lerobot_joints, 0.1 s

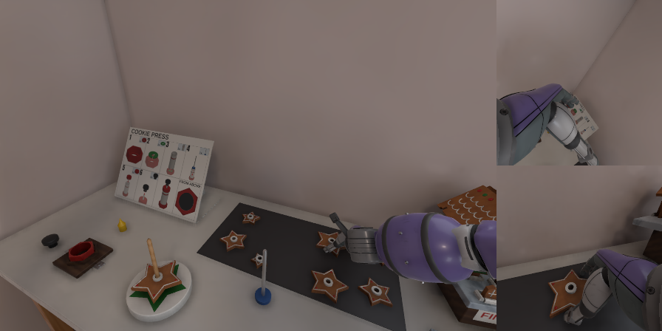R joints 104 51 -119 76 -154 43 -27, 644 -393 20, 53 22 -82, 39 -92 0, 51, tips 15 1 124, 15 92 125, 6 43 74, -10 40 66. L joints 106 57 -17 113 73 -92 100, 483 240 594, 52 -76 -40, -83 -56 0, 96, tips 15 12 123, 21 -106 124, 4 -106 125, -13 -107 122. Torso joints 451. Base. Camera 168 -18 548, 88 -18 -44, -20 -98 0
{"right_j1.pos": 103.6, "right_j2.pos": 50.6, "right_j3.pos": -119.2, "right_j4.pos": 75.6, "right_j5.pos": -154.2, "right_j6.pos": 42.7, "right_j7.pos": -26.7, "right_grip.pos": 54, "right_thumb_x.pos": 14.5, "right_thumb_y.pos": 1.3, "right_thumb_z.pos": 124.4, "right_index_x.pos": 14.6, "right_index_y.pos": 92.3, "right_index_z.pos": 125.4, "right_middle_x.pos": 6.4, "right_middle_y.pos": 43.3, "right_middle_z.pos": 74.4, "right_ring_x.pos": -9.8, "right_ring_y.pos": 40.0, "right_ring_z.pos": 66.1, "left_j1.pos": 105.9, "left_j2.pos": 57.3, "left_j3.pos": -17.1, "left_j4.pos": 113.4, "left_j5.pos": 72.6, "left_j6.pos": -92.0, "left_j7.pos": 100.4, "left_grip.pos": 100, "left_thumb_x.pos": 15.0, "left_thumb_y.pos": 12.0, "left_thumb_z.pos": 123.1, "left_index_x.pos": 21.1, "left_index_y.pos": -105.6, "left_index_z.pos": 124.2, "left_middle_x.pos": 3.9, "left_middle_y.pos": -106.2, "left_middle_z.pos": 125.3, "left_ring_x.pos": -12.6, "left_ring_y.pos": -106.9, "left_ring_z.pos": 121.5, "t1.pos": 451.2, "forward.pos": 0.0, "left.pos": 0.0, "turn_left.pos": 0.0}

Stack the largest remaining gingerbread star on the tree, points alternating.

{"right_j1.pos": 103.1, "right_j2.pos": 50.3, "right_j3.pos": -119.1, "right_j4.pos": 75.1, "right_j5.pos": -154.5, "right_j6.pos": 42.5, "right_j7.pos": -26.3, "right_grip.pos": 53, "right_thumb_x.pos": 14.6, "right_thumb_y.pos": 2.7, "right_thumb_z.pos": 124.4, "right_index_x.pos": 14.6, "right_index_y.pos": 91.4, "right_index_z.pos": 125.4, "right_middle_x.pos": 6.4, "right_middle_y.pos": 43.4, "right_middle_z.pos": 73.7, "right_ring_x.pos": -9.9, "right_ring_y.pos": 40.0, "right_ring_z.pos": 66.2, "left_j1.pos": 105.9, "left_j2.pos": 57.3, "left_j3.pos": -17.1, "left_j4.pos": 113.4, "left_j5.pos": 72.6, "left_j6.pos": -92.0, "left_j7.pos": 100.4, "left_grip.pos": 100, "left_thumb_x.pos": 15.0, "left_thumb_y.pos": 12.0, "left_thumb_z.pos": 123.1, "left_index_x.pos": 21.1, "left_index_y.pos": -105.6, "left_index_z.pos": 124.2, "left_middle_x.pos": 3.9, "left_middle_y.pos": -106.2, "left_middle_z.pos": 125.3, "left_ring_x.pos": -12.6, "left_ring_y.pos": -106.9, "left_ring_z.pos": 121.5, "t1.pos": 451.3, "forward.pos": 0.0, "left.pos": 0.0, "turn_left.pos": 0.0}
